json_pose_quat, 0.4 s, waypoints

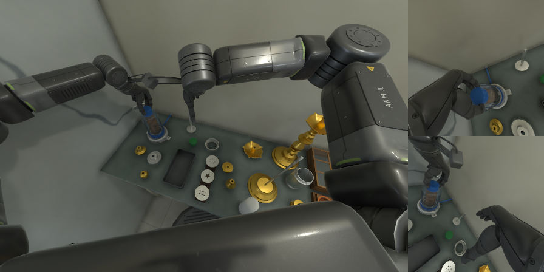R 433 -20 304, 0 0 -100, 100 0 0, 96, tips 15 -12 123, 21 106 124, 4 106 125, -13 107 122, -28 104 102. L 559 184 205, -22 4 -97, -95 21 23, 37, tips 15 -19 124, 24 -71 126, 5 -71 125, -10 -43 56, -22 -42 51. Base. Head -8 55. Camera 67 -9 646, 57 -9 -82, -15 -99 0
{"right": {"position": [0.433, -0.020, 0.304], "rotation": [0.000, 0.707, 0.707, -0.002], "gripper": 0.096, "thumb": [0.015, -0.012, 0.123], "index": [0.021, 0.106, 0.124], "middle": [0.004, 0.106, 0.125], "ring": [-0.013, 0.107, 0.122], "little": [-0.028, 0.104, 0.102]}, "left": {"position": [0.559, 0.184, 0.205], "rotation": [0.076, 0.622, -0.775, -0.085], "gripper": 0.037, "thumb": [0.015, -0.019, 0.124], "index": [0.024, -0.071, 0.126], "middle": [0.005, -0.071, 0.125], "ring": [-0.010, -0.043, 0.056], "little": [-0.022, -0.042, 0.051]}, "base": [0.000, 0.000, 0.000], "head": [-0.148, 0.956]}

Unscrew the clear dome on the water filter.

{"left": {"position": [0.557, 0.186, 0.206], "rotation": [0.105, 0.892, -0.437, -0.051], "gripper": 0.022, "thumb": [0.019, -0.037, 0.121], "index": [0.022, -0.058, 0.123], "middle": [0.005, -0.062, 0.122], "ring": [-0.011, -0.043, 0.056], "little": [-0.021, -0.041, 0.051]}, "head": [-0.146, 0.955]}
